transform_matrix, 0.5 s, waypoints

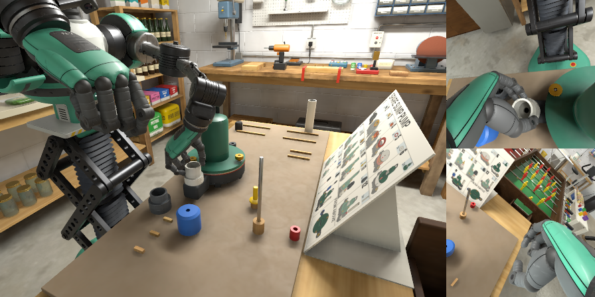R 535 -359 1124, 0 1 -100, 100 7 0, 14, tips 18 26 107, 17 68 108, 7 43 74, -10 41 66, -22 39 60. L 467 -89 920, 13 26 -96, 87 43 24, 36, tips 26 -18 124, 24 -67 125, 6 -70 125, -10 -43 56, -22 -42 51. Base. Camera 794 -582 1254, -38 82 -43, 91 41 -3
right matrix: -0.071 0.997 -0.002 0.535 0.997 0.071 0.007 -0.359 0.007 -0.002 -1.000 1.124; gripper: 0.014; thumb: 0.018 0.026 0.107; index: 0.017 0.068 0.108; middle: 0.007 0.043 0.074; ring: -0.010 0.041 0.066; little: -0.022 0.039 0.060
left matrix: -0.476 0.870 0.131 0.467 0.864 0.434 0.256 -0.089 0.166 0.235 -0.958 0.920; gripper: 0.036; thumb: 0.026 -0.018 0.124; index: 0.024 -0.067 0.125; middle: 0.006 -0.070 0.125; ring: -0.010 -0.043 0.056; little: -0.022 -0.042 0.051
base: 0.000 0.000 0.000

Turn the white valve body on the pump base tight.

right matrix: -0.071 0.997 -0.003 0.535 0.997 0.071 0.007 -0.360 0.007 -0.002 -1.000 1.124; index: 0.018 0.067 0.108; ring: -0.010 0.040 0.066
left matrix: -0.474 0.870 0.139 0.468 0.865 0.429 0.261 -0.090 0.168 0.244 -0.955 0.921; gripper: 0.051; thumb: 0.014 -0.012 0.123; index: 0.024 -0.078 0.125; middle: 0.006 -0.078 0.125; ring: -0.010 -0.041 0.062; little: -0.021 -0.040 0.056
